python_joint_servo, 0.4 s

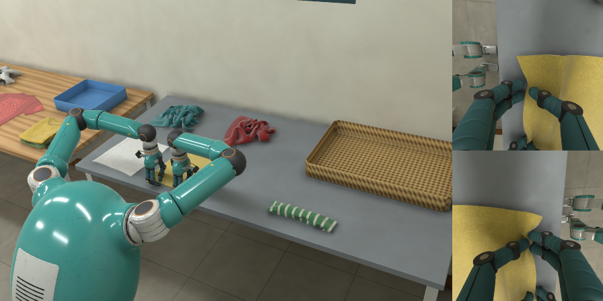R joints 124 57 -82 111 99 -84 -100, 468 -78 14, 0 1 -100, -100 1 0, 0, tips 0 -6 140, 12 9 143, -12 9 143. L joints 128 54 -86 110 -79 81 83, 462 53 16, 1 0 -100, 100 0 1, 6, tips 0 10 143, 12 -13 146, -12 -13 146. Torso joints 332. Base. Camera -638 -1022 1153, 69 45 -56, 49 -87 -10
right.servo_j([2.162, 1.003, -1.433, 1.929, 1.735, -1.458, -1.737])
right.gripper.move(0.000)
right.move_thumb(0.000, -0.006, 0.140)
right.move_index(0.012, 0.009, 0.143)
right.move_middle(-0.012, 0.009, 0.143)
left.servo_j([2.237, 0.939, -1.505, 1.915, -1.380, 1.412, 1.440])
left.gripper.move(0.006)
left.move_thumb(0.000, 0.010, 0.143)
left.move_index(0.012, -0.013, 0.146)
left.move_middle(-0.012, -0.013, 0.146)
torso.move(0.332)
base.move(0.000, 0.000, 0.000)

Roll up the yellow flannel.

right.servo_j([2.156, 0.995, -1.435, 1.909, 1.730, -1.458, -1.751])
right.move_thumb(0.000, 0.007, 0.134)
right.move_index(0.012, -0.004, 0.139)
right.move_middle(-0.012, -0.003, 0.139)
left.servo_j([2.230, 0.934, -1.507, 1.895, -1.382, 1.413, 1.424])
left.gripper.move(0.000)
left.move_thumb(0.000, -0.009, 0.134)
left.move_index(0.012, 0.006, 0.138)
left.move_middle(-0.012, 0.005, 0.138)
